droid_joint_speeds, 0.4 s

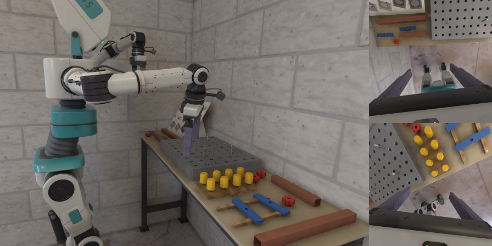R joints 47 88 -39 88 -78 93 -137, 400 -514 183, 10 23 -97, -66 -71 -24, 128. L joints 126 19 -92 95 125 -97 78, 371 34 358, 0 0 -100, 0 -100 0, 128. Torso joints 390. Base. Camera -25 -1230 424, 47 86 -19, 88 -47 3

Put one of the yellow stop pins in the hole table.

[1.11, -0.36, -1.08, -0.21, -0.22, 0.12, 0.11, 0.00, 0.02, 0.00, -0.01, -0.01, 0.02, 0.00, -0.01, 0.00, -0.006, 0.000, 0.000, 0.000]
